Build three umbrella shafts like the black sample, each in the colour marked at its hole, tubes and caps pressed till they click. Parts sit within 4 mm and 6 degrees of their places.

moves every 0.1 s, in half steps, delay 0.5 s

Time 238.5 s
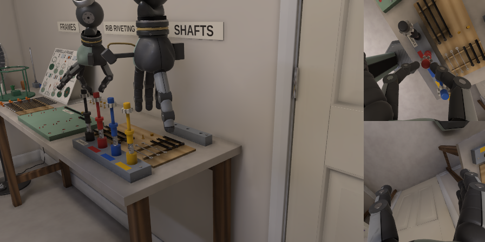C519 R486550406499600499467500594126t500425645i523574647m500574647r477574647e440437362 L428559511486596525599511512016t500519644i523398629m500485647r477398629e411444546

L497504501m500505500
L496508503t500494500m500501500
L495512502t500494500m500501499
L496514503t500497499m500508497
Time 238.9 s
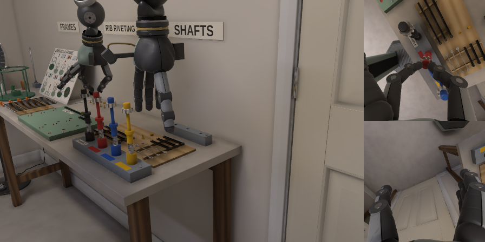C519 R486550406499600499467500594126t500425645i523574647m500574647r477574647e440437362 L428560511486596525599511512006t500514645i523398629m500491647r477398629e411445547

L496518503t500494497i500503502m500516494r500504503
L496520503t500491495i500505504m500523490r500506505
L496522503t500489494i500506505m500524489r500506505
L496526503i500506505r500506505
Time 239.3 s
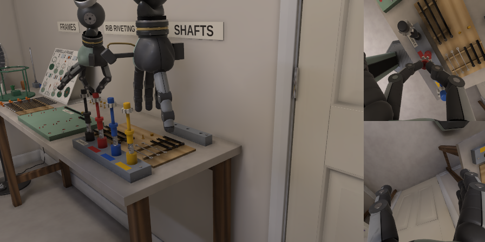C519 R486550406499600499467500594126t500425645i523574647m500574647r477574647e440437362 L428560511486596525599511512003t500510645i523398629m500488648r477398629e412445546

L496528503i500506505m500523490r500506505
Lt500490496i500507505r500507505
Li500507504r500507504
Li500507504r500507504
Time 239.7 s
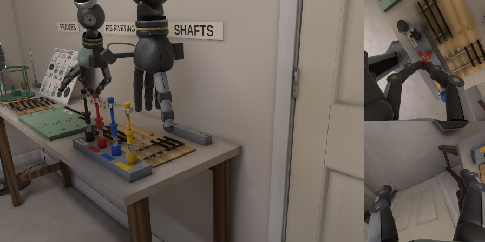C519 R486550406499600499467500594126t500425645i523574647m500574647r477574647e440437362 L428561511486596525599511512002t500509644i523402632m500489647r477402633e412446546

Li500507504r500507504
L495516504i500506503r500507504
L495500504i500506503r500507504
L491470509t500493497i500502501m500518492r500503501e485474506
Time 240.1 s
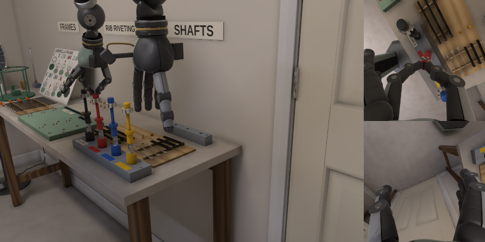C519 R486550406499600499467500594126t500425645i523574647m500574647r477574647e440437362 L428561511486596525599511512002t500509644i523410638m500489647r477410639e412446546

L486436513t500505500i500492496m500501497r500492495e468448512
L476416523t500519500i500485491m500482499r500484490e454442529
L463418541t500525501i500482488m500472502r500481488e442448546
L454434559i500486490m500476502r500486490
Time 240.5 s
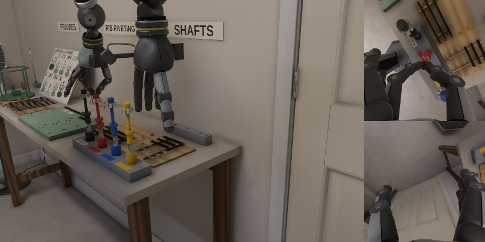C519 R486551406499600499467500594126t500425645i523574647m500574647r477574647e440437362 L428561511486596525599511512002t500510644i523416642m500490647r477417643e412446546

L450454569r500492493
L457476561
L470498541r500496497
L482506524r500498498
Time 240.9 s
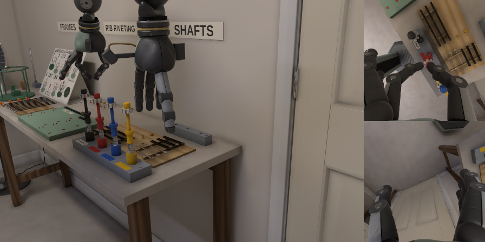C519 R486550406499600499467500594126t500425645i523574647m500574647r477574647e440437362 L424545516487596525599511512024t500522645i523405635m500480646r477405636e402434553

Lr500496496
L496502500r500499499
Lr500499499
hold
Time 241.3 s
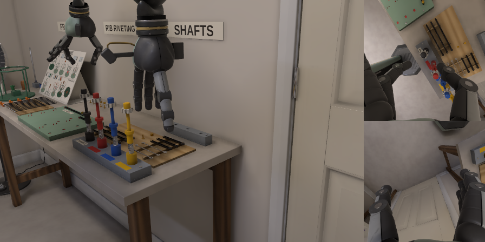C519 R486550406499600499466500594126t500425645i523574647m500574647r477574647e440437362 L415539528487596524599511512048t500534645i523397629m500468647r477401632e391431564

hold
hold
L496500503
hold
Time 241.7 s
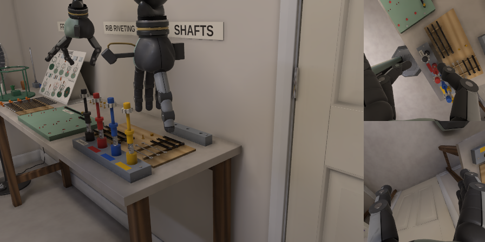C519 R486550406499600499467500594126t500425645i523574647m500574647r477574647e440437362 L414540529486596525599511512049t500534645i523397629m500467647r477398629e390431565

hold
hold
hold
hold
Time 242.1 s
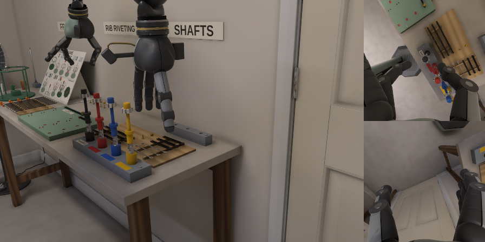C519 R486550406499600499467500594126t500425645i523574647m500574647r477574647e440437362 L414540529486596525599511512049t500534645i523397629m500467647r477398629e390431565

hold
hold
hold
hold
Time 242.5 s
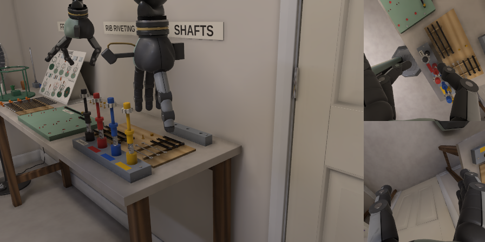C519 R486550406499600499467500594126t500425645i523574647m500574647r477574647e440437362 L414540530486596525599511512049t500534645i523397629m500467647r477398629e390431565

done
